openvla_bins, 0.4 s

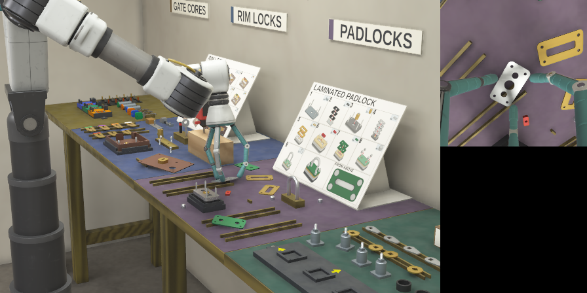R 18 83 1995, 10 99 7, 68 -2 -73, 61, tips 0 -37 199, 32 18 199, -32 18 199. Base. Camera 628, -1 -96 -26

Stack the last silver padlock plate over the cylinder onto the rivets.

128 128 128 128 128 128 78 128 132 128 125 126 128 132 125 128 128 128 128
